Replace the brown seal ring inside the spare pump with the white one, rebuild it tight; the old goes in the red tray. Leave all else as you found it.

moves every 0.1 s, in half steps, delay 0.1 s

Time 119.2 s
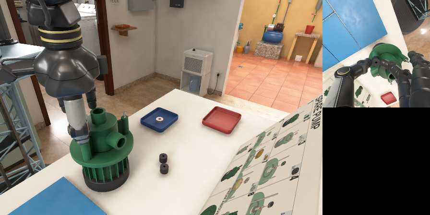C531 R461562335497600507464492593021t500477676i530595677m500521679r470594676e358444329

R500496500500540500500t500499499m500500499e501484516
R499494502500574500500t500499500m500500499
R499494502500594500500t500496500m500503500
R500496500500598500500t500496500m500503500
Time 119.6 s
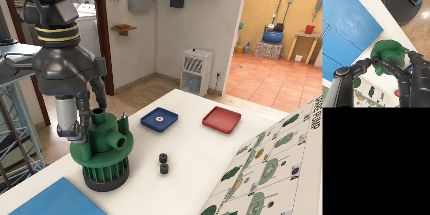C531 R461562335500600508499492600024t500475676i530595677m500522678r470594676e358440333

R500498500500598500500t500497500i500502499r500502499e511460552
R498500499500598500500t500499500i500516491m500502500r500515492
R497500501500598500500i500519489r500520489
R499498502499596502500i500519488r500517490
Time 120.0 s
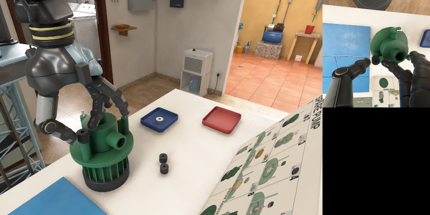C531 R461562334505600506565492576030t500472676i530603673m500525678r470602673e361431344

R502498501498594504500i500515489r500514490
R500500500497594505500i500512491r500512491e531474552
R500500500498594504500
R499500502498592504500i500504497r500506496
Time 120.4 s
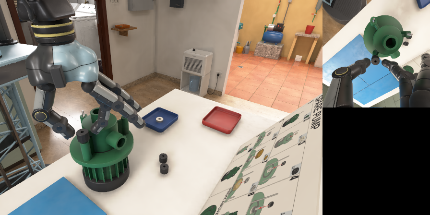C531 R461562335505600502599495516030t500472676i530622659m500526678r470621660e367424357

R500498500499592502500i500501499
R499498502499592502500
R500498500500592500500e522488534
R500500500498592499500i500502498r500501499
